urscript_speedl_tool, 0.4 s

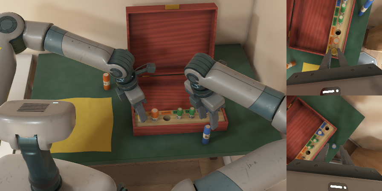R 209 930 847, 22 96 15, 57 0 -82, 45. L -9 979 919, 23 97 11, 42 0 -91, 26. Base. Camera 1044, 0 70 72, 100 0 0

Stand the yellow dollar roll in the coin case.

speedl(in_tool([0.000, 0.000, 0.000, 0.00, 0.00, 0.00]), a=5) # right
rq_move(164) # right
speedl(in_tool([-0.004, 0.001, 0.014, 0.00, 0.00, 0.00]), a=5) # left
rq_move(255) # left
set_base([0.000, 0.000, 0.000])
